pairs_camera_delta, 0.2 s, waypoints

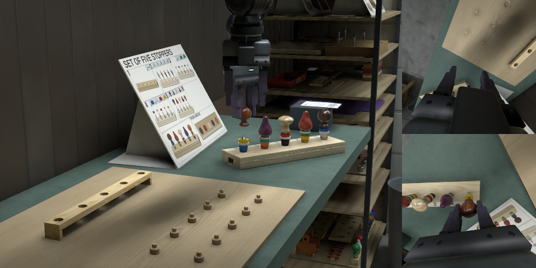R 106 -54 1534, 1 97 23, -80 14 -58, 36. L 93 -72 1295, 1 97 24, -100 -1 6, 58. Base. Camera 439, -1 -97 -23

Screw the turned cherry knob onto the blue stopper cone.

R: position x=+0 y=+32 z=+8 rotation rx=+0.0 ry=+0.1 rz=+0.0 grip=-36 | L: position x=+0 y=+0 z=+1 rotation rx=+0.5 ry=+0.0 rz=-0.3 | base forward=+0 left=+0 turn_left=+0.0
